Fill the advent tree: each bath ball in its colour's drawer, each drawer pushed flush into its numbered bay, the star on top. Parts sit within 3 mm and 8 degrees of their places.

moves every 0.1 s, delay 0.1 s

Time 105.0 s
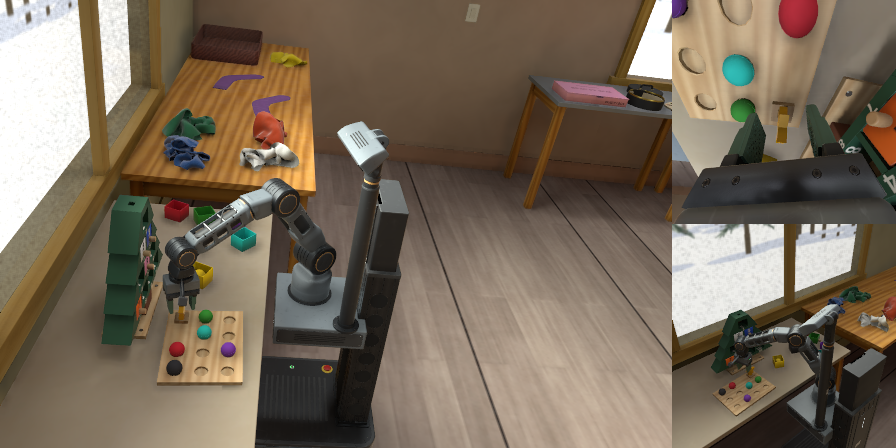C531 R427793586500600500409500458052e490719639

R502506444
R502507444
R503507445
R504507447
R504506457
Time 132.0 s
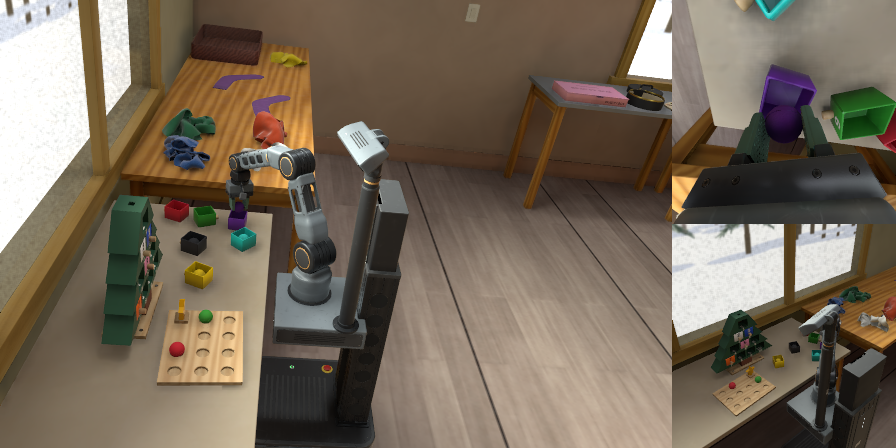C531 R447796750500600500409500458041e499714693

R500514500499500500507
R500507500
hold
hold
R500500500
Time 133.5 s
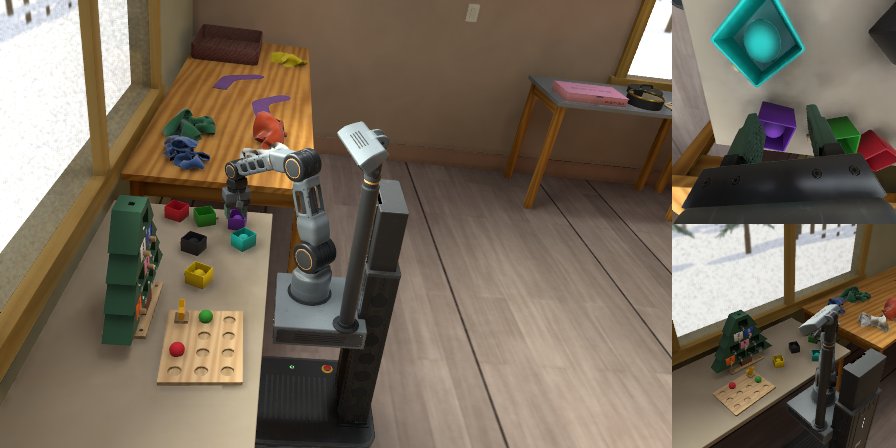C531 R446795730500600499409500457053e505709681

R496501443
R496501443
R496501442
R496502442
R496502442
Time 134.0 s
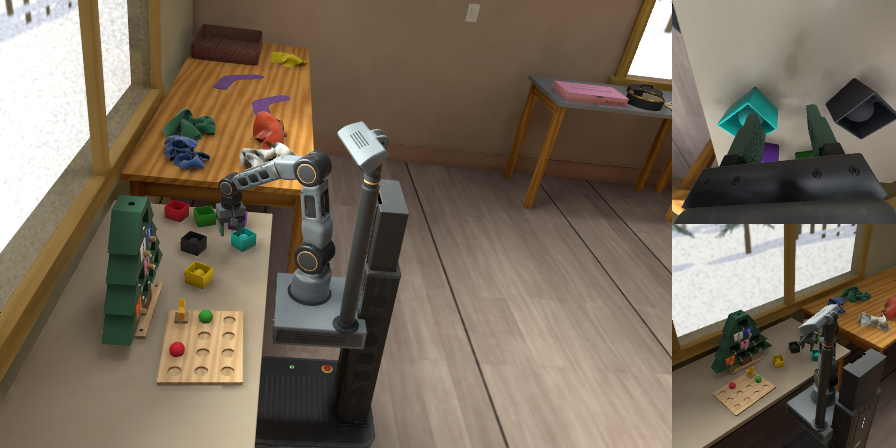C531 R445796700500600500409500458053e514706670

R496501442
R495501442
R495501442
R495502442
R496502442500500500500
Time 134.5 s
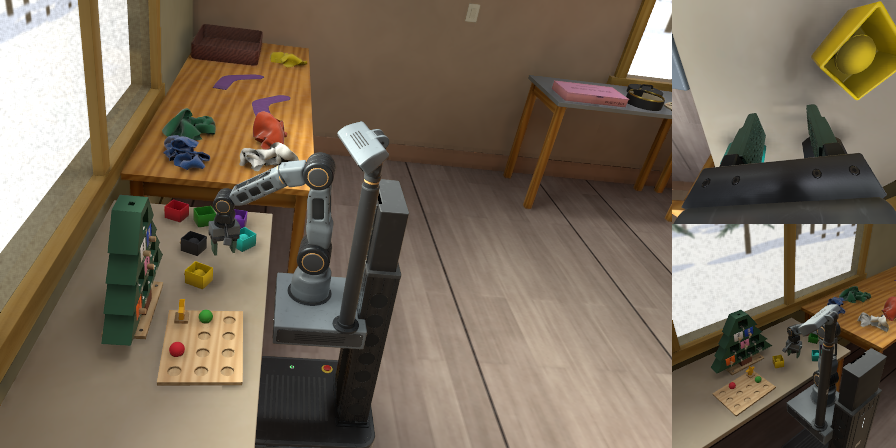C531 R444796671500600500409500458053e518706667

R496502442
R495502442
R495501442
R495502442
R495502442
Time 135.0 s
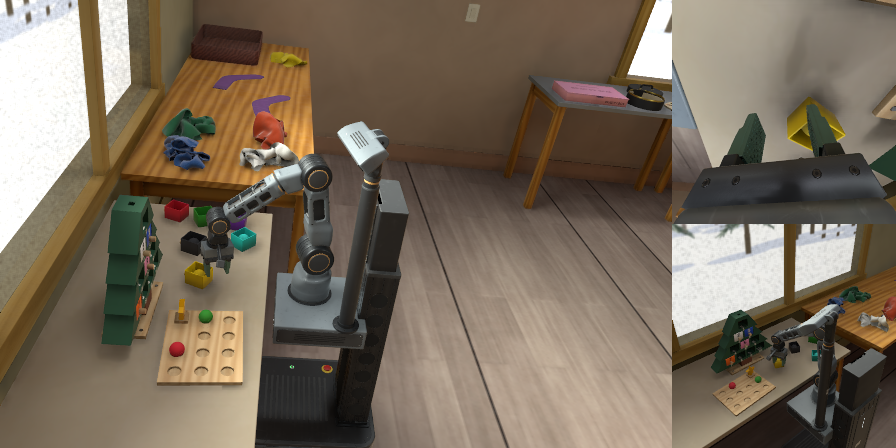C531 R443797641500600501409501458053e514706663

R495502441
R495501442
R496501445
R496502455
R497502468
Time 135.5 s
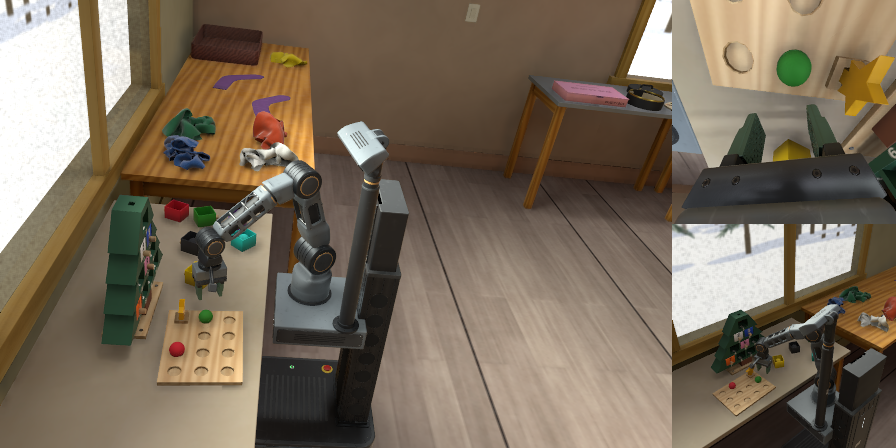C531 R442798611500600501409501458053e504709653

R498501483
R499500492
hold
hold
hold
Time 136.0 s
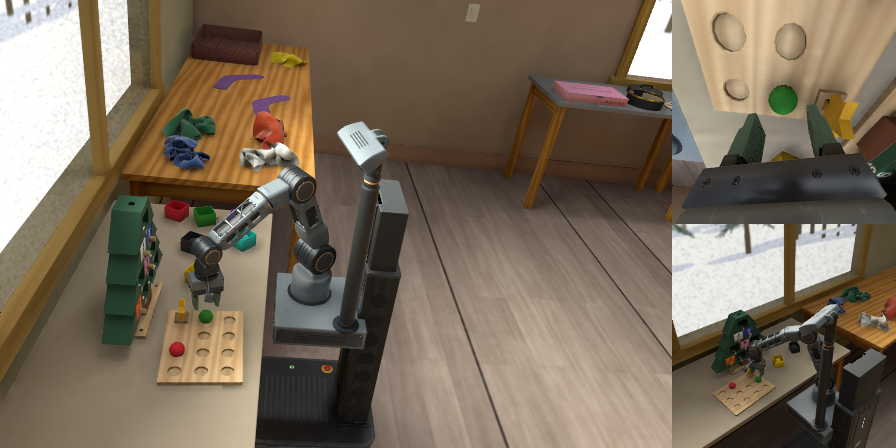C531 R442798602500600500409500458053e501711649

R500500500
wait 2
R500508500
R500517500
R501523500
R501523501500500500497
R501520501
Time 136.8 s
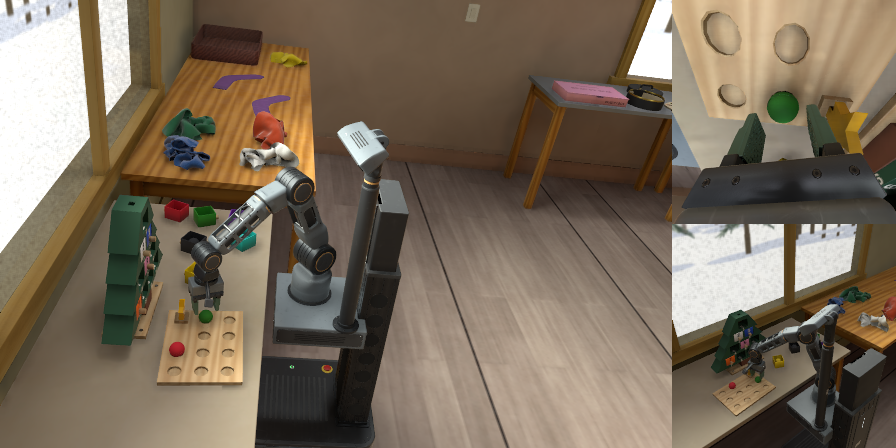C531 R442804602500600500409500458053e499712647

R500516500
R500508500499500500496
R500503500499500500497
hold
R500500500500500500497
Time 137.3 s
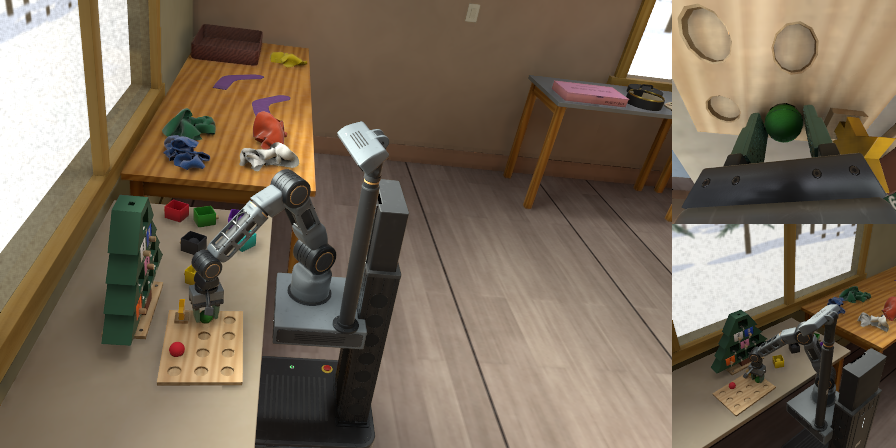C531 R442811602500600500409500458047e497713646

hold
R500499500500500500497
hold
R500500500500500500497
hold
R500498500
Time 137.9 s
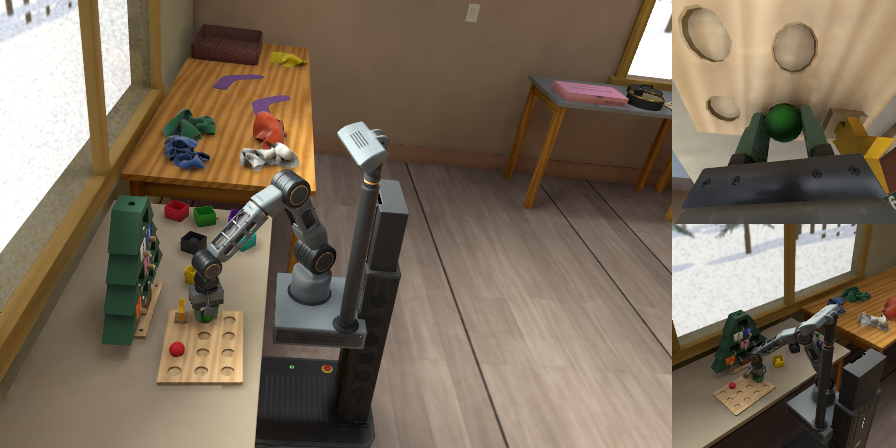C531 R442810602500600500409500458040e497713646

R500487500
R500474501
R499460508
R497455517
R495462532
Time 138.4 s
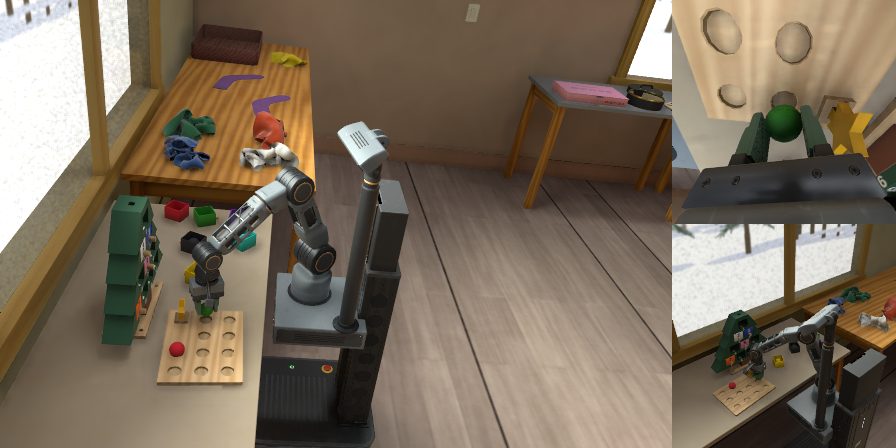C531 R442801603500600500409500458040e501711649

R493475545
R492489553
R491497556501500500500
R491501557
R491501556
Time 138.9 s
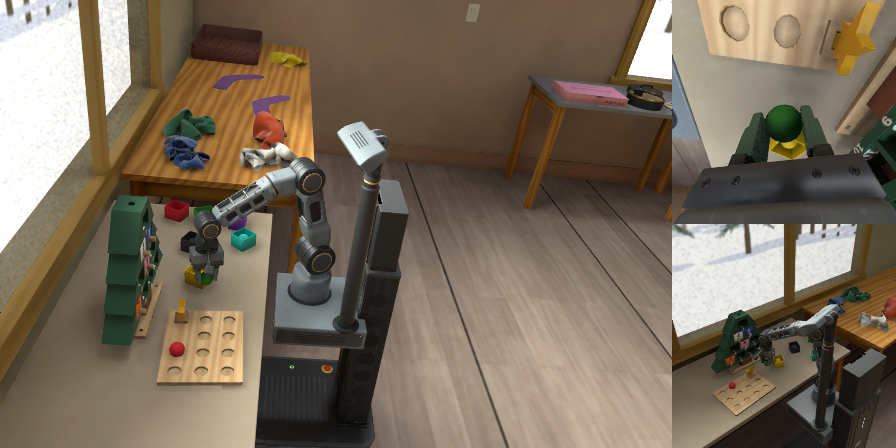C531 R438789626500600499409500458040e508708659

R492501556
R492501557
R492501557
R491501557
R491501557
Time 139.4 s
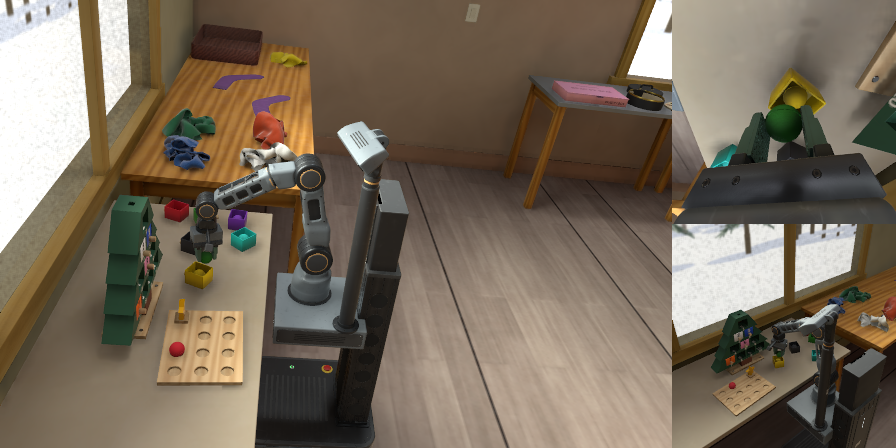C531 R433790655500600499409500458040e510707665

R491501557
R491501557
R491501557
R491501557
R491501557
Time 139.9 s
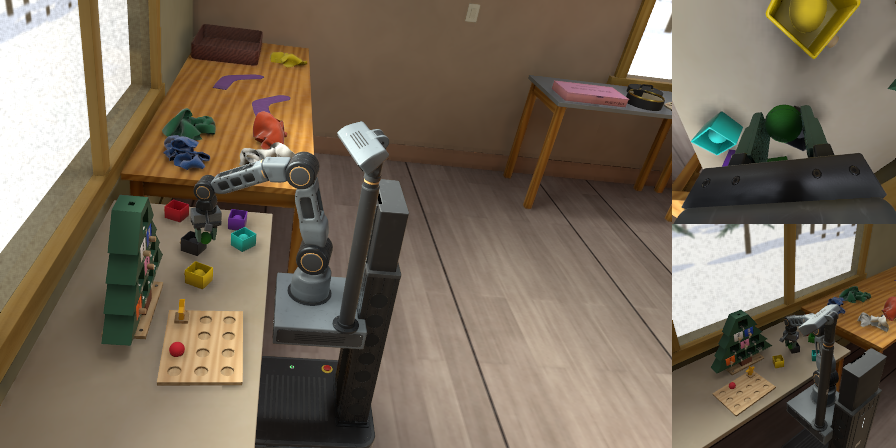C531 R427790684500600499409500458040e504708670

R491501557
R491501557
R491501557
R491502557
R491502557
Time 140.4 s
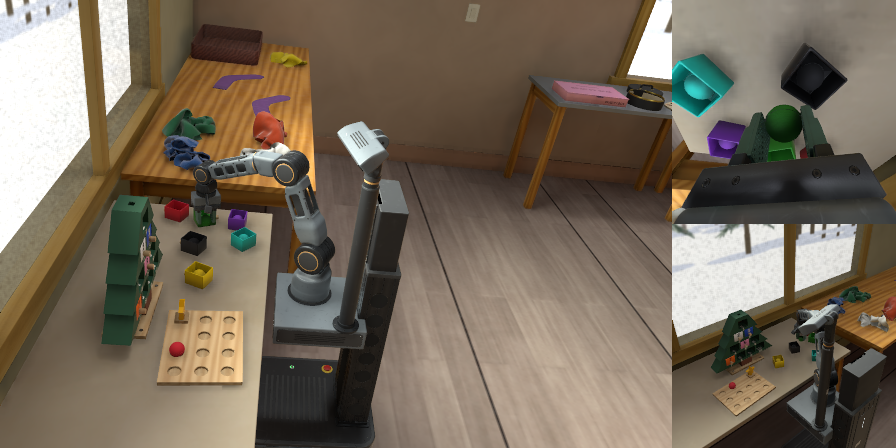C531 R422789713500600499409500458040e494713679

R491502557
R491501557
R491501554
R493501543
R495502531
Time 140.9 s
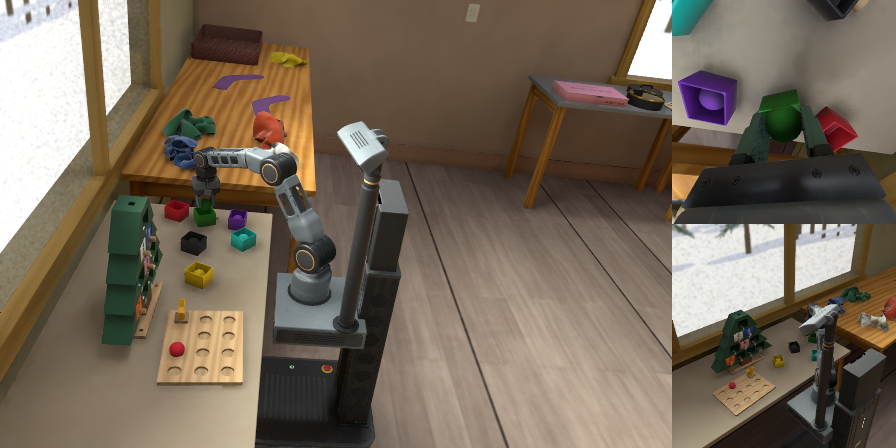C531 R417790741500600499409500458040e484722694

R497501517
R498500507
hold
hold
hold
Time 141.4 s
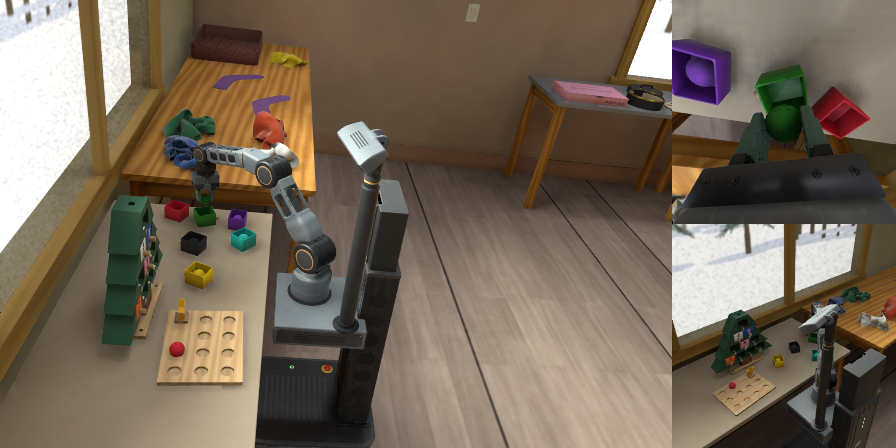C531 R415790750500600500409500458040e480727699

R500500500
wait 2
R500509500
R500517500
R500523500
R500523500
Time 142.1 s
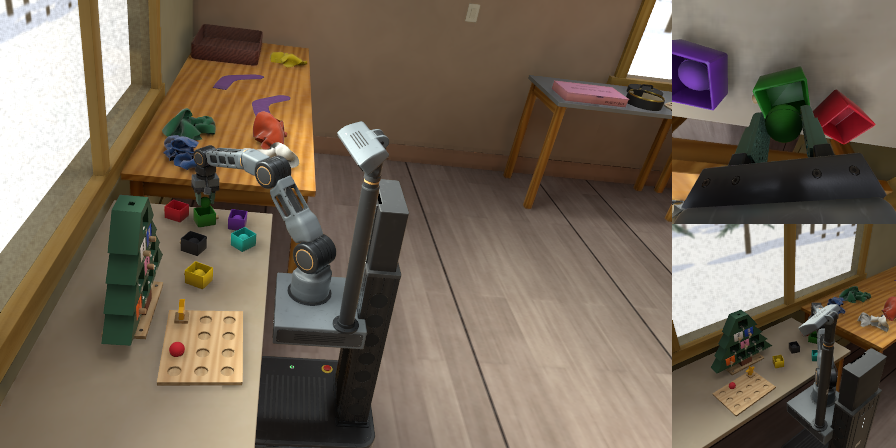C531 R415795750500600500409500458040e480728699

R500520500
R500515500500500500508
R500508500
hold
hold
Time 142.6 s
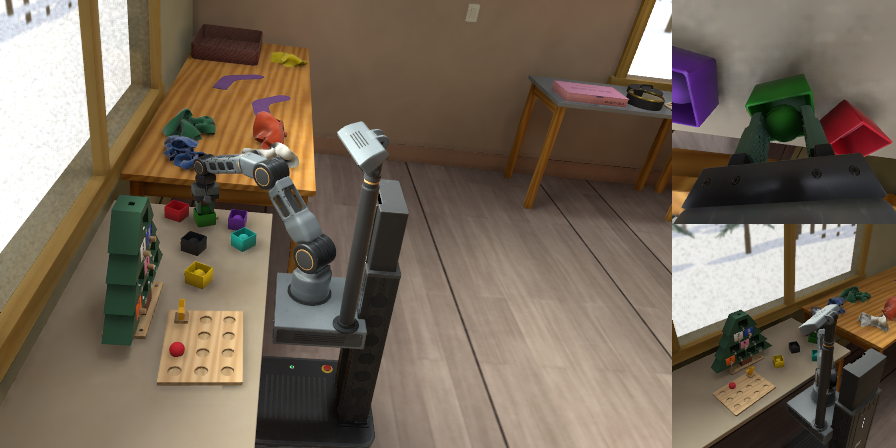C531 R415802750500600500409500458046e479729700

hold
hold
R500498500499505500500
R500495500499510500500
R500493500499515500500
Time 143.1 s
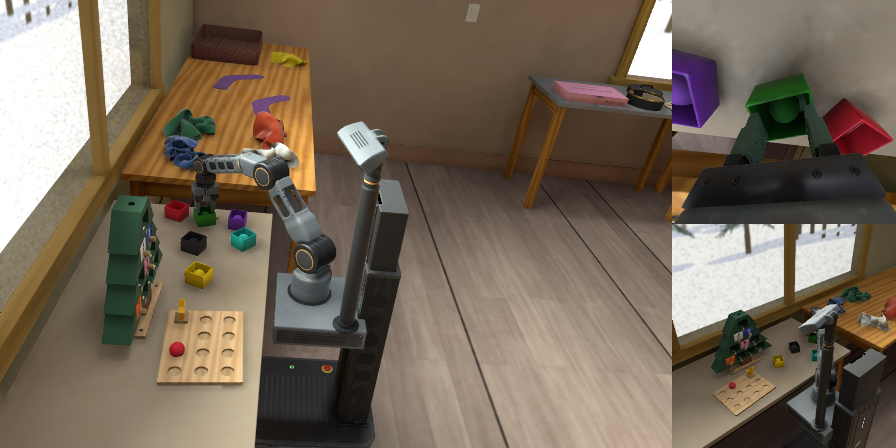C531 R415802750500600499408500462048e479729700

R499492500499518500500
R498493500499520500500
R497494500498520499528
R496494500498520499500
R495495501498520500500
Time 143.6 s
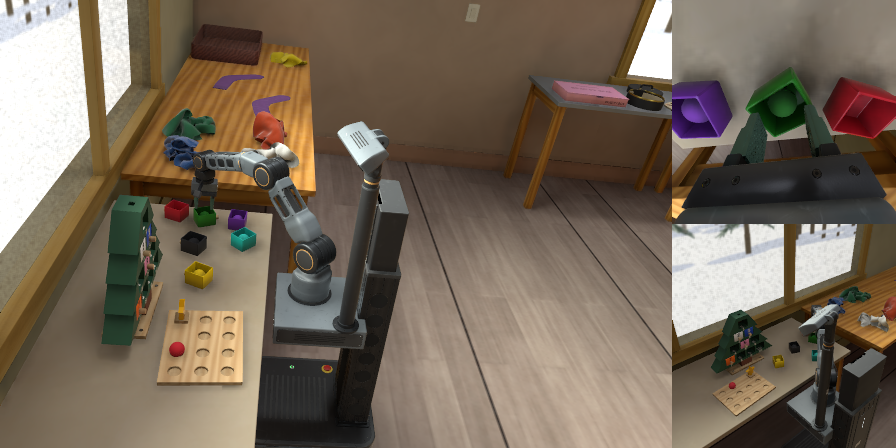C531 R414798750500600497400500494049e478730701

R494496501499520501500
R494498501499520500500
R492499501499520500500
R491500501498520501500
R491500501498520501500
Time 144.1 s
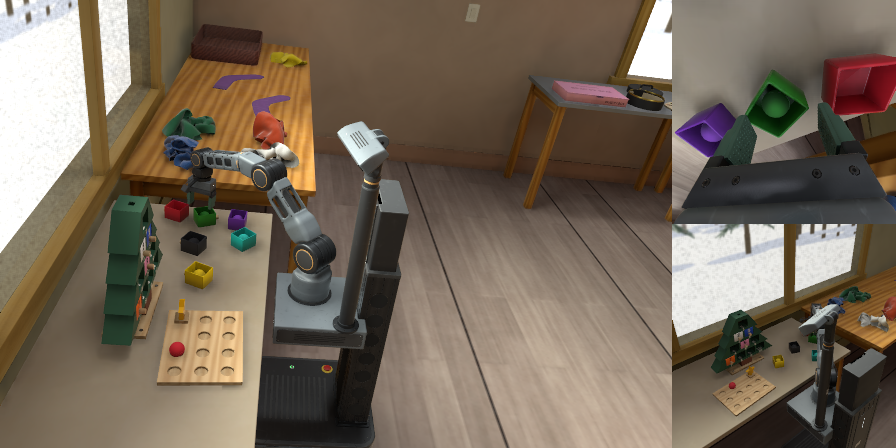C531 R410797751498600495405500530076e477732702

R491500501499520501500
R490501501499520501500
R490500502499520501500
R490501502499520501500
R490501502499520501500
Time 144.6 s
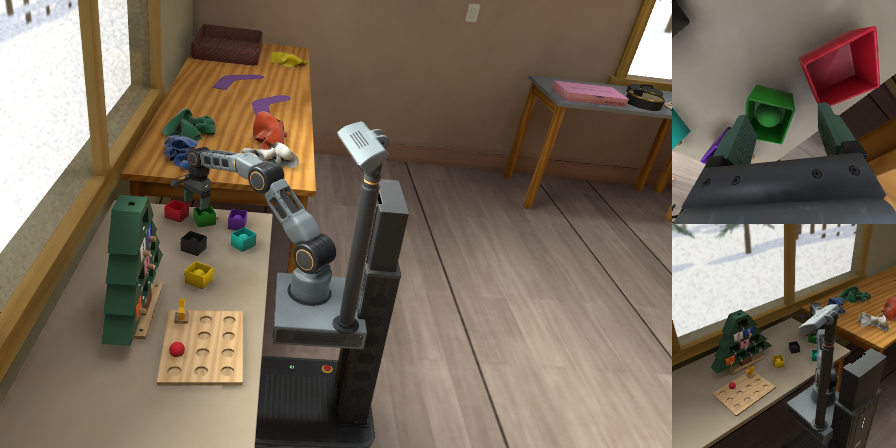C531 R405797751495600493422500562076e474735703

R490501501499520501500
R490501502499520501500
R490501502499520501500
R490500502499520502500
R490500502499520502500
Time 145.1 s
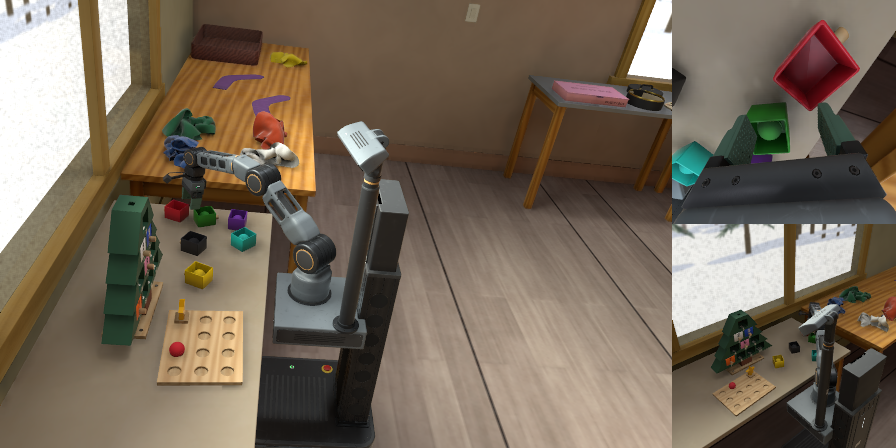C531 R400797752491599494449500586076e472739704

R490500502500520502500
R490501502500520501500
R490501502500520501500
R490501502500520501500
R490500502500520502500
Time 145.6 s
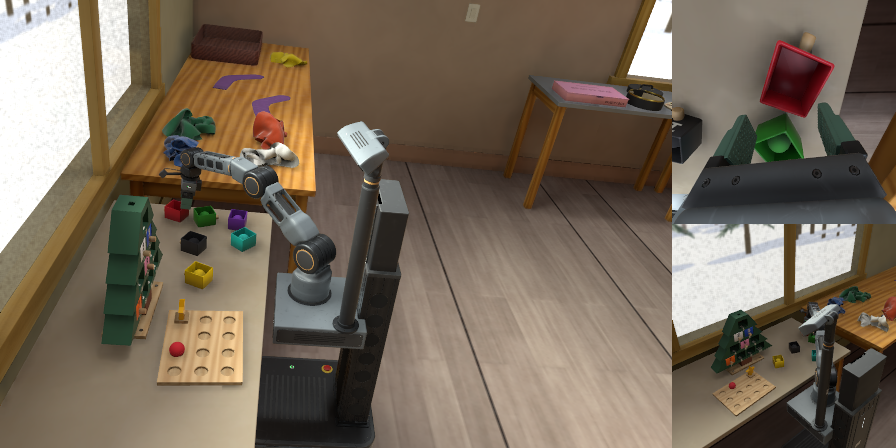C531 R395798753487599498484500599076e470741704

R490500502500520502500
R490501502500520502500
R490501502500520502500
R491501502500519501500
R493500502500515501500
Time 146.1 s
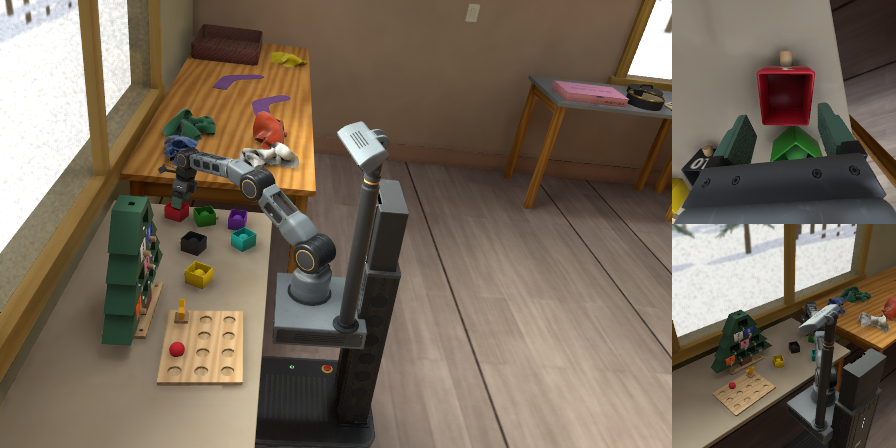C531 R390798754484599503520500598076e467744704

R495501501500510501500
R497500501501506501500
hold
hold
R500499500500500500500
hold
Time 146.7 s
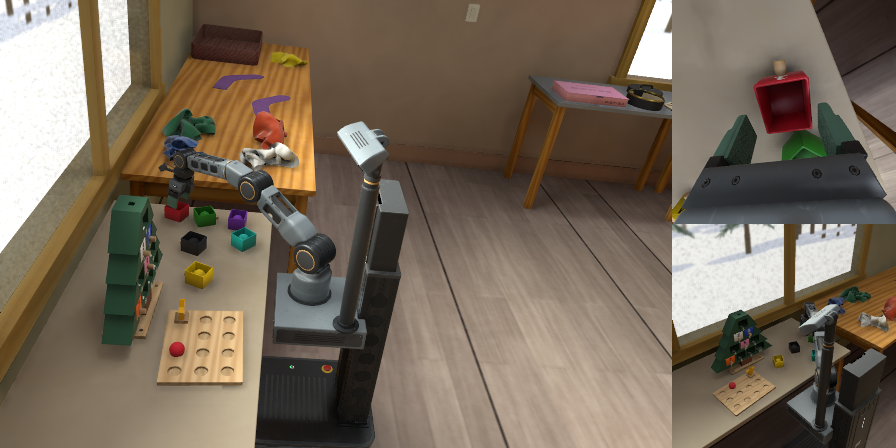C531 R388798754483598506533500594076e466746704

hold
hold
R498511502
R497522503500501499496
R496526504
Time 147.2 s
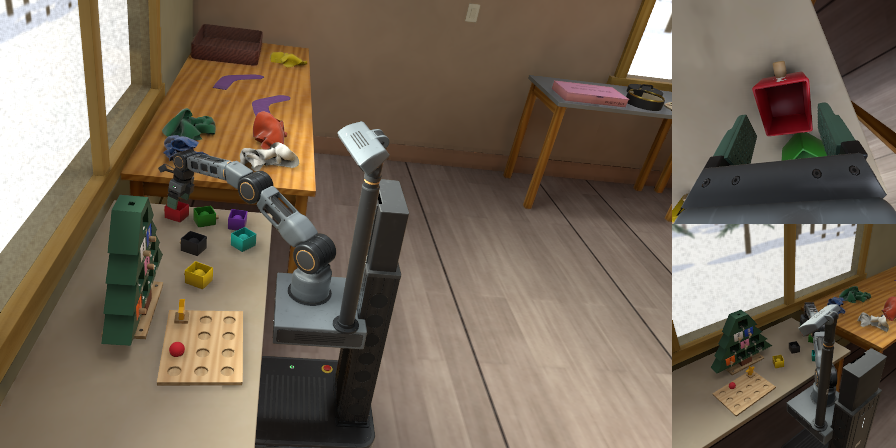C531 R387801755483598506533500594076e466747704

R497520502500500500500
R498512501
hold
R500500500500500500496
hold
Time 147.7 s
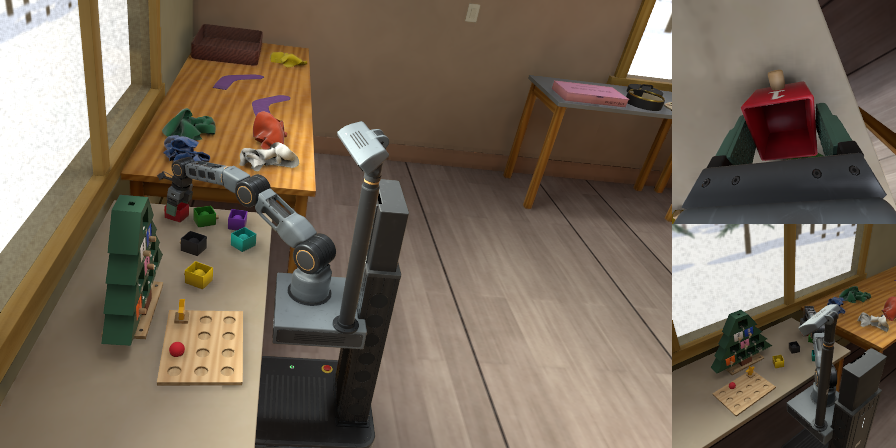C531 R386808755484599506534500594069e464751705

R500500500500500500496
hold
R500500500500500500496
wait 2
R500488500500496500500
R501475499500491500500
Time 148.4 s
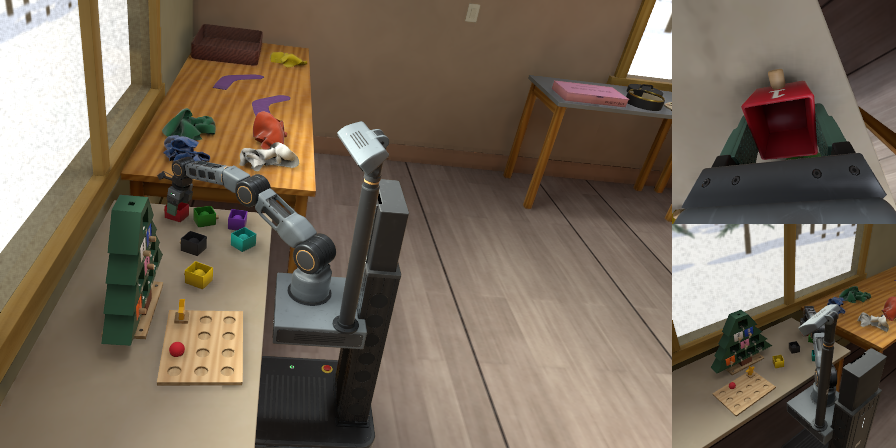C531 R386808755484599506534500594065e464751705

R505465495500485500500
R510464489500482500500
R518470481500480500500
R526480474500480500500
R534490467500480500500
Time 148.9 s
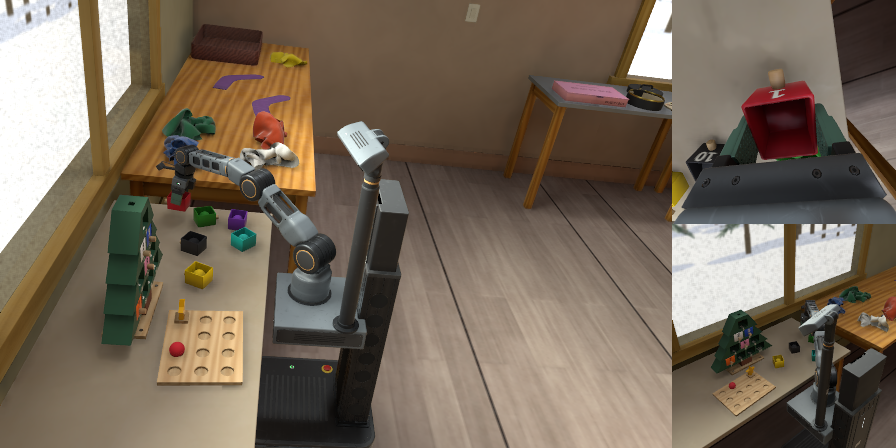C531 R390793751483598502508500600065e468741703

R539496463500480500500
R541500461499480499500
R541500461499480499500
R539500461499480499500
R538500460500480499500
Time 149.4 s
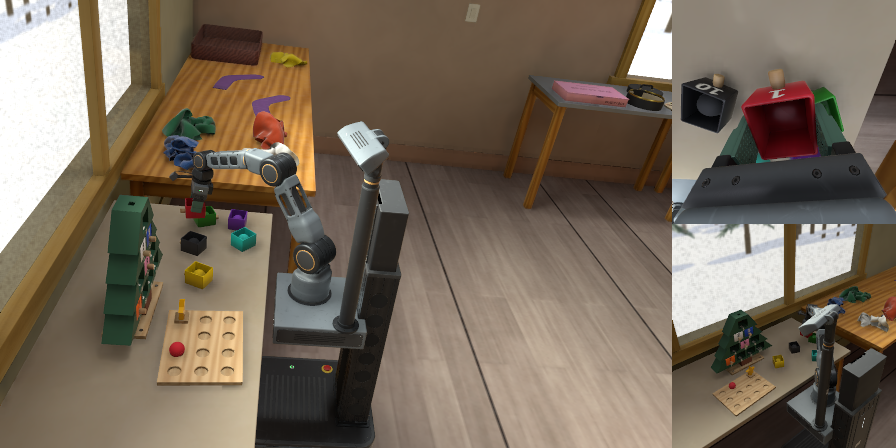C531 R410791733483598495472500596065e486719690

R536500459500481499500
R534500459499481499500
R531500458499480500500
R528500457499480500500
R526499455500480499500
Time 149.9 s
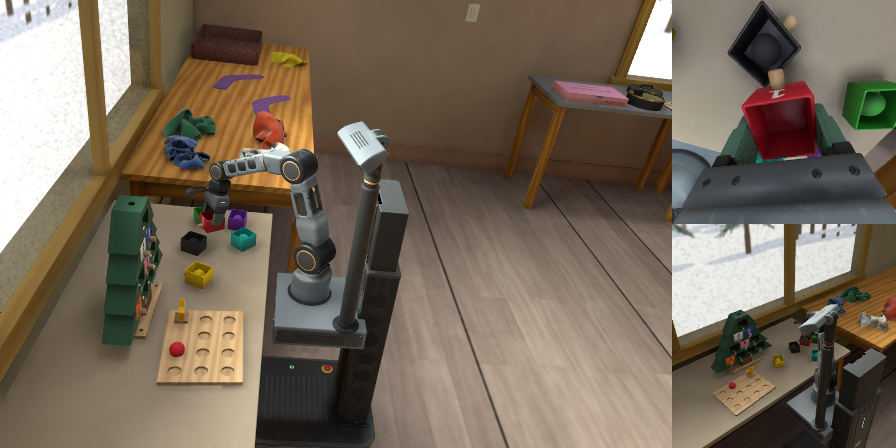C531 R429791713486598490440500580065e503709678

R524499454500480499500
R521500453499480499500
R518500453499480499500
R515499452499480500500
R513499451500480500500
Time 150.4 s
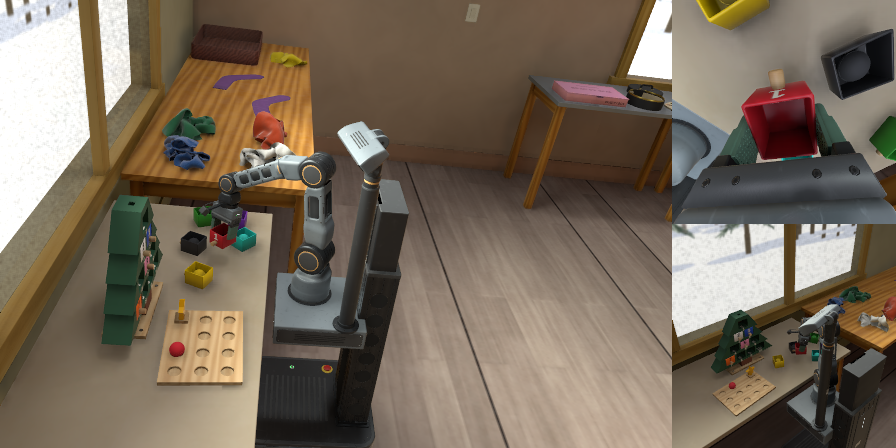C531 R442791689491599486416500554065e518706668

R511499450500480500500
R508500449499480499500
R505499447499480499500
R503500446499480499500
R501500446499480500500
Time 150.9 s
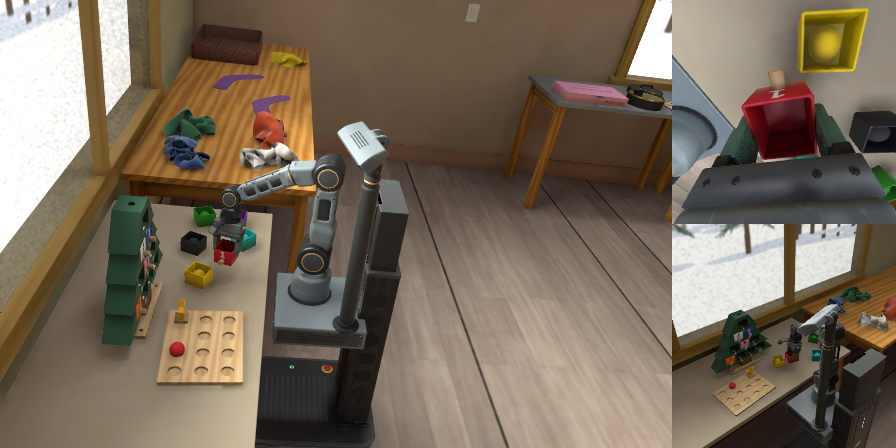C531 R449791664496599484402500521065e527706666

R499503447499480500500
R498515456499481500500
R498528467499483499500
R498534482500487500500
R499534493500491500500
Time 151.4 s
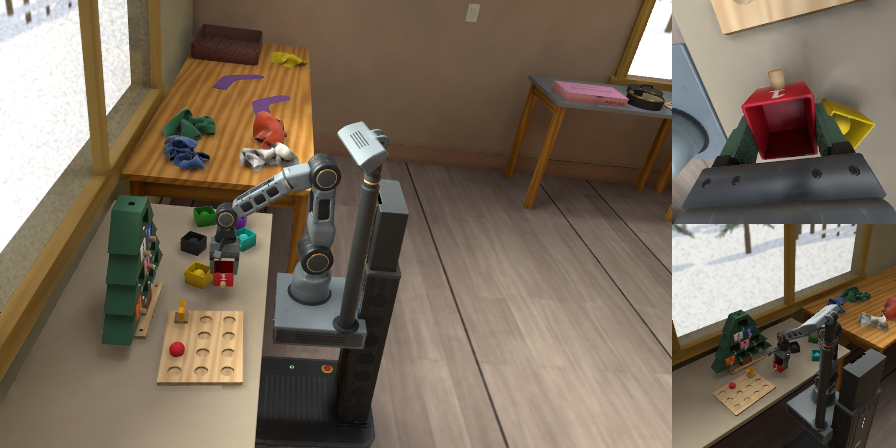C531 R450796640503598483401500486065e520706666

R500526499
R499517500500499500511
R499508500
hold
hold
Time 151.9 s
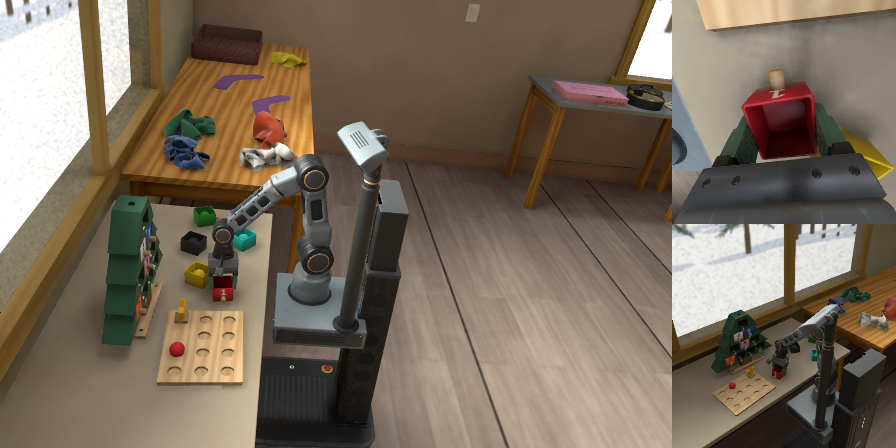C531 R450808639504599483402500478065e512707663

R500500500
hold
hold
hold
R500487500
R500475498501500500496
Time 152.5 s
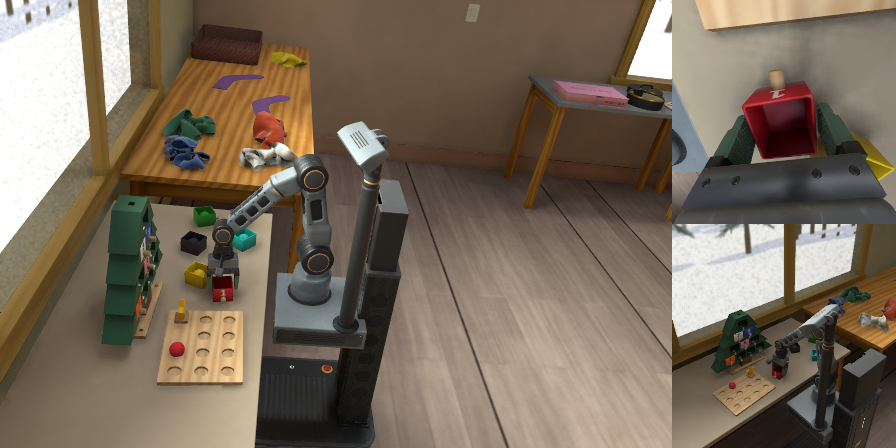C531 R450808639504599483402500478076e512707663

R500466491502499501500
R501467480503500501500
R500478465503500500496
R500492453503500500496
R496500445503500500496
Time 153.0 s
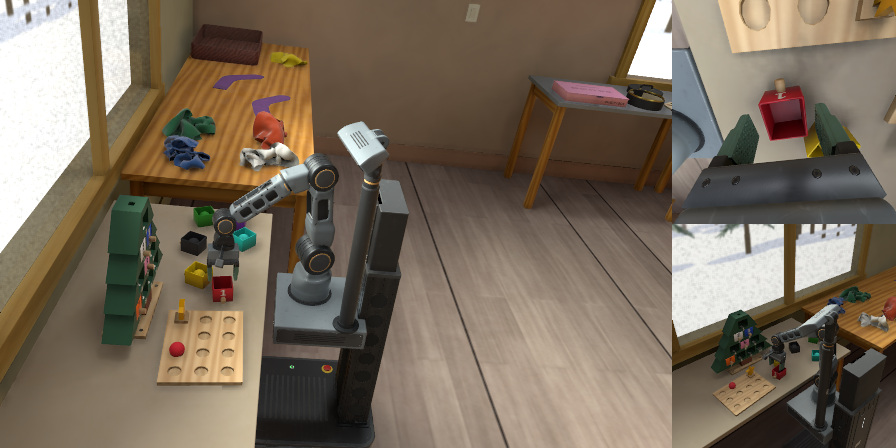C531 R450794631503599487402500478070e518706664

R494501445502500501496
R489502446502500500496
R486503447502500500496
R483504447502500501496
R480503448502500501496
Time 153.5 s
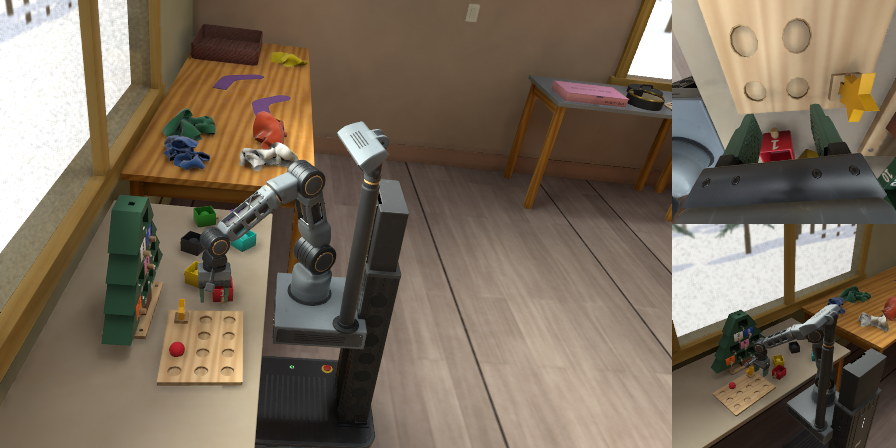C531 R447794603502600493402500478060e506709653

R476504449502500501496
R474504450502500501497
R472505452503500501500
R472504455
R476504464502500500500
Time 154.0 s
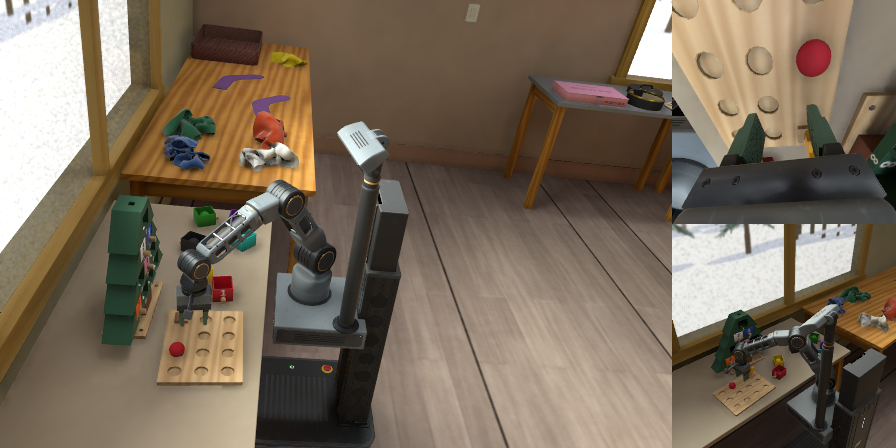C531 R436796576500600498402500478053e492720634

R483503476
R490502487
R495501494
hold
hold
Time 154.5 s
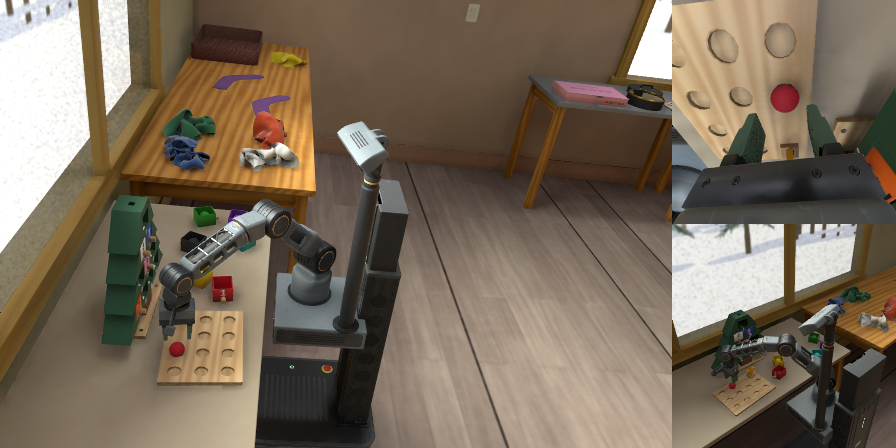C531 R429797564500600500402500478053e485730625

hold
hold
hold
R500509500
R500519500
R499526500501500501500
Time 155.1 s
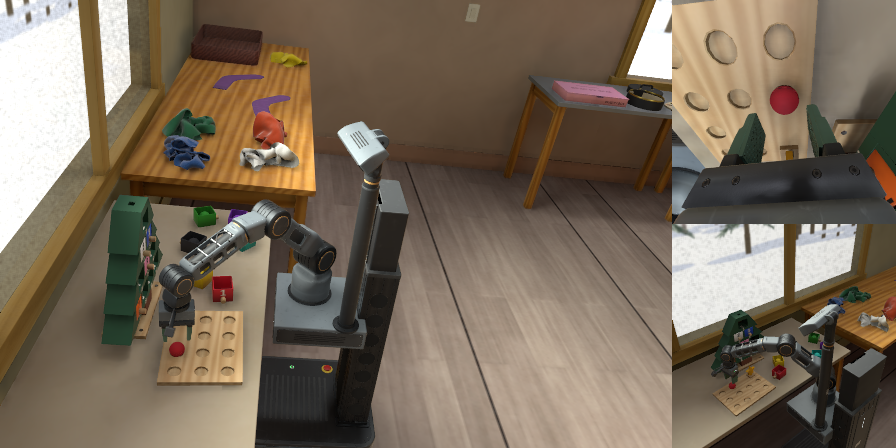C531 R429799564500600500402500478053e485730625

R499525500501500501497
R500522500
R500516500
R500509501500500500496
hold
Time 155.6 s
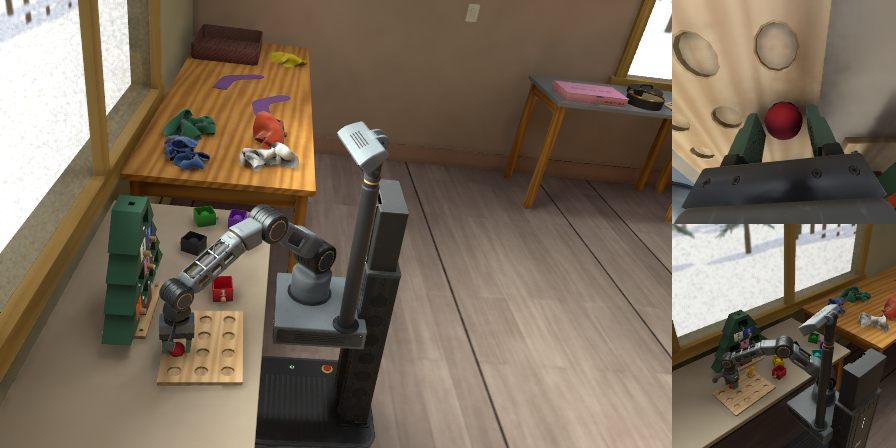C531 R428810564499600500402500478049e483733622

R500500500500500500497
hold
R500499500500500500497
hold
R500499500500500500497
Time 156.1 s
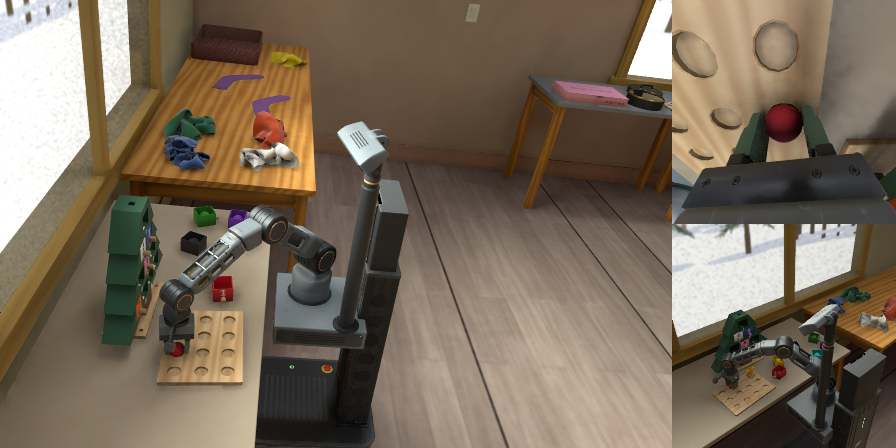C531 R428810564499600501402500478043e483733622

R500500500
R500500500500500500497
R500498500
R500488500
R500475501
R502461507
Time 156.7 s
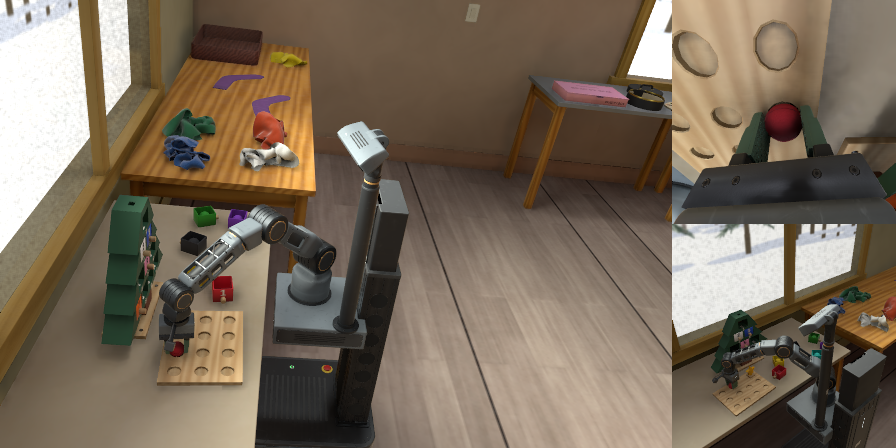C531 R428809564500600501402500478040e483733623

R505455516
R509462530
R513474542
R515488550
R517496553
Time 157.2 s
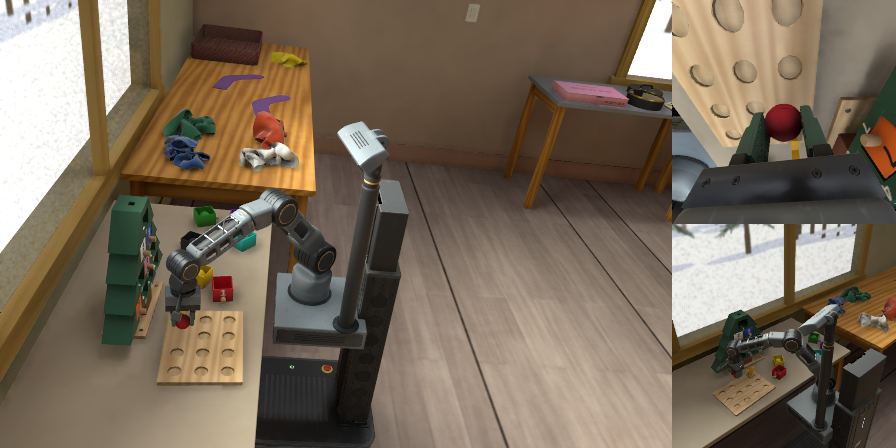C531 R431790576499600500402499478040e490721633

R517501554
R517501554
R517501553
R517501553
R517501553
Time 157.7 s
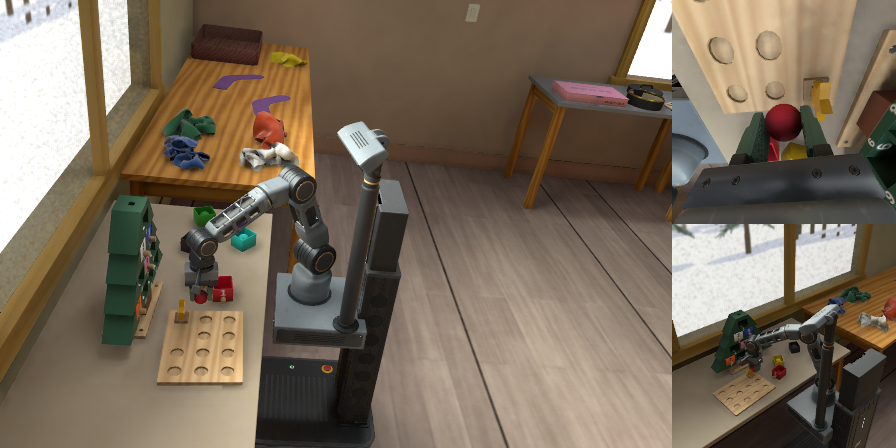C531 R439790603499600500402499478040e503710651

R517501554
R517501553
R516501551
R513501540
R509501528
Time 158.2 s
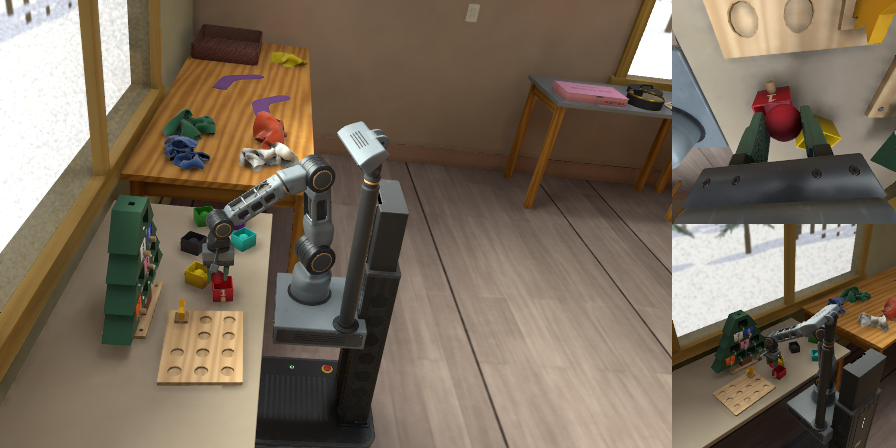C531 R447790631499600500402499478040e517706664

R504501516
R501500508
R500500502
hold
R500500500
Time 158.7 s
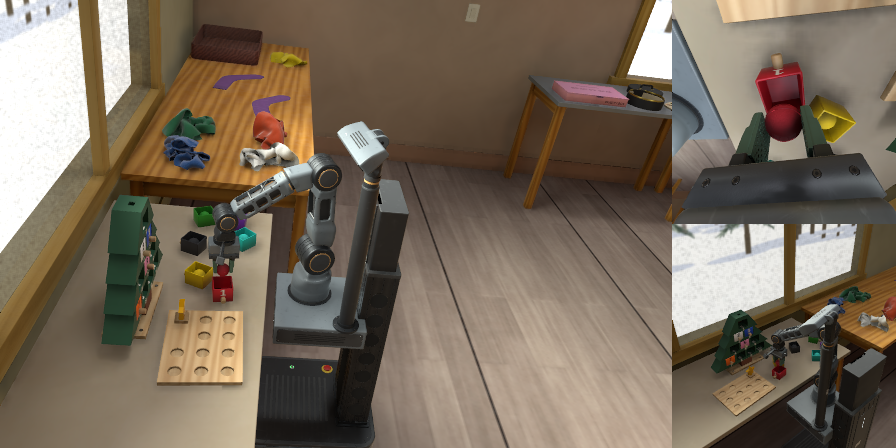C531 R449791639499600500402500478040e521706666

hold
hold
R501508500
R501517500500500499500
R501523500
R500523499
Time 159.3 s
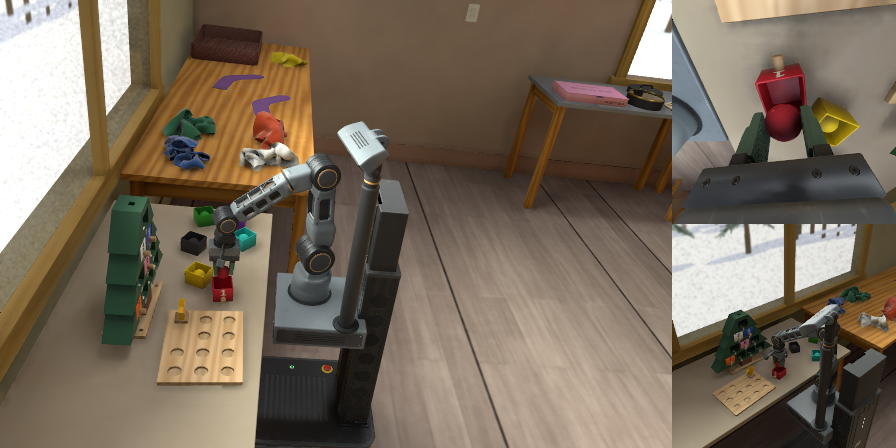C531 R450794639500600501402500478040e520706665

R501519499
R501513500500500500508
R500507501
hold
hold
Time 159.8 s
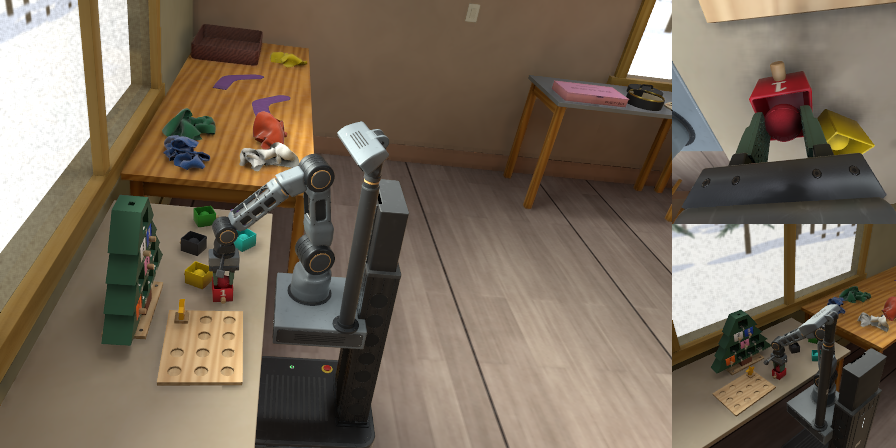C531 R450803639501600501402501478041e515706663

hold
hold
hold
hold
R500491500502500501500
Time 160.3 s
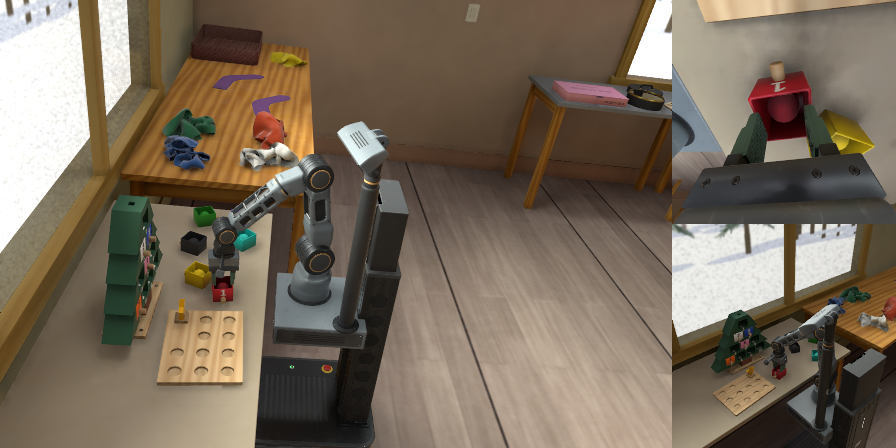C531 R450803639500600501402501478048e515706663

R500481498504500501497
R502474490507500502500
R504475480509500502500
R506484469509499502500
R507493463508499502497
